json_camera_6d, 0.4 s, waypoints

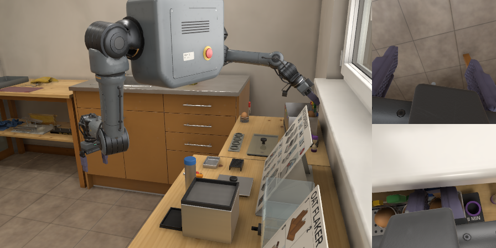R 640 -110 1559, 71 70 6, -23 32 -92, 21. L -418 189 1476, 4 95 31, 68 -26 69, 94. Base. Camera 613, -4 -95 -31
{"right": {"position": [0.640, -0.110, 1.559], "rotation": [0.663, -0.642, -0.385, -0.227, 0.318, -0.920], "gripper": 0.021}, "left": {"position": [-0.418, 0.189, 1.476], "rotation": [-0.736, -0.185, 0.651, 0.675, -0.255, 0.692], "gripper": 0.094}, "base": [0.000, 0.000, 0.000]}

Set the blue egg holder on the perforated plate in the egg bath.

{"right": {"position": [0.639, -0.103, 1.562], "rotation": [0.663, -0.641, -0.386, -0.228, 0.318, -0.920], "gripper": 0.013}, "left": {"position": [-0.418, 0.188, 1.476], "rotation": [-0.736, -0.186, 0.651, 0.675, -0.255, 0.692], "gripper": 0.094}, "base": [0.000, 0.000, 0.000]}
